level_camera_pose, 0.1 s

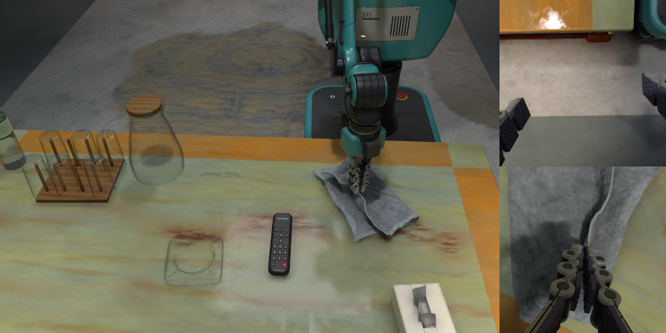R 202 785 853, 0 100 0, -94 0 -33, 2. L 672 573 930, -26 96 -2, -7 0 100, 116. Camera 845, -4 64 77, 100 7 0
R550696463500600500406500467002 L668643483474596498493500600116

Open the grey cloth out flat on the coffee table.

R561694468500600500406500467000
